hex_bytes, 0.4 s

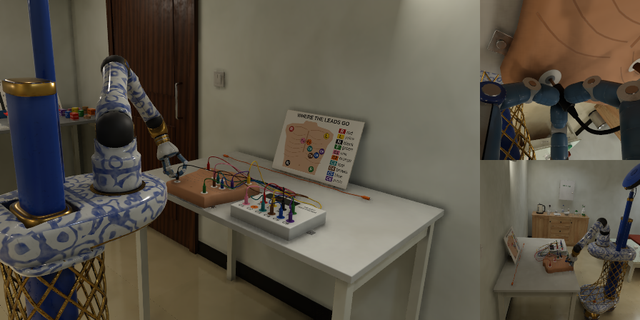R -241 547 1619, 41 86 -30, 68 -51 -53, 8, tips 0 -10 130, 11 7 132, -12 6 132. Base. Camera 614, 1 28 96, 100 -3 0

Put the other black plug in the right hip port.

8037B381F8F9800801FFF800800800800800800800800800800800800
